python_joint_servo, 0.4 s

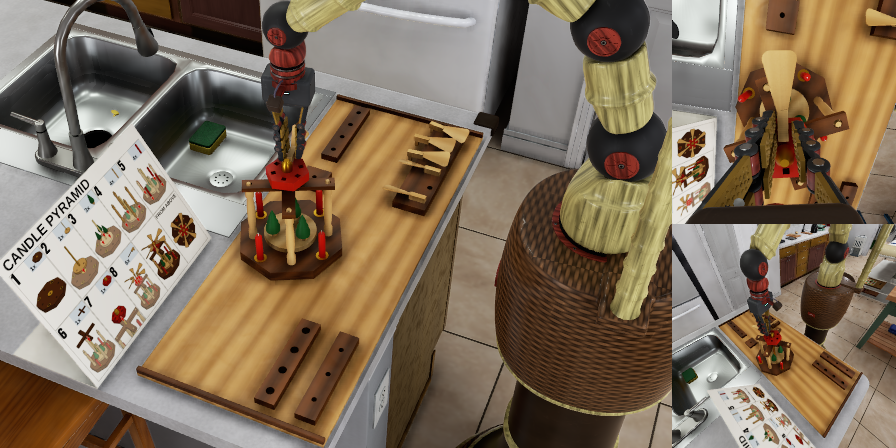R joints 1 19 29 83 0 49 82, 642 -9 241, 0 0 -100, -99 -13 0, 17. Torso joints 424. Base. Camera 94 1247 1385, 24 -67 -70, -94 -34 0
arm.servo_j([0.016, 0.323, 0.512, 1.448, 0.002, 0.853, 1.424])
arm.gripper.move(0.017)
torso.move(0.424)
base.move(0.000, 0.000, 0.000)

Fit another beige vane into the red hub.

arm.servo_j([0.044, 0.242, 0.511, 1.510, -0.001, 0.873, 1.252])
arm.gripper.move(0.026)
